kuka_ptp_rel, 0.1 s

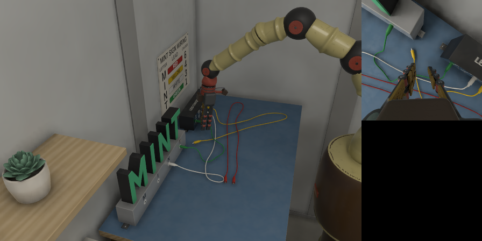R joints 22 33 22 74 6 46 -48, 689 -249 83, 10 3 -99, 38 -93 1, 36. Torso joints 259. Base. Camera 571 1056 909, 15 -84 -52, -99 -15 -4

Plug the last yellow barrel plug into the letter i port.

PTP_REL {A1 -0.70, A2 0.71, A3 -0.14, A4 -0.63, A5 -0.20, A6 0.34, A7 -1.82}
